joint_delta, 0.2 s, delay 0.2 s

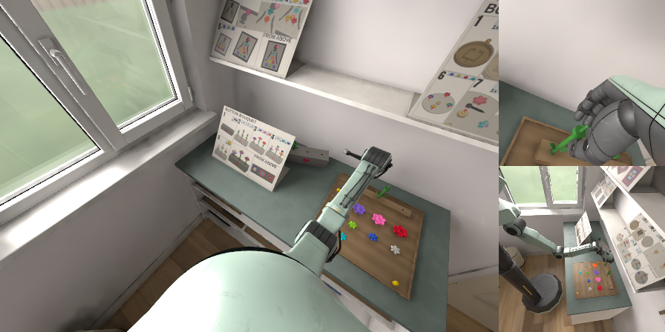R joints 44 38 76 -6 -70 8, 622 -535 955, 8 -11 -99, 60 -79 14, 32, tips 19 30 149, 31 82 150, 8 82 150, -13 48 80. Torso joints 642. Base. Camera 107 -1 1618, 64 0 -77, 0 -100 0

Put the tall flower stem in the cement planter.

R501499502505500494482t501510500i497492500m497490500r500500501
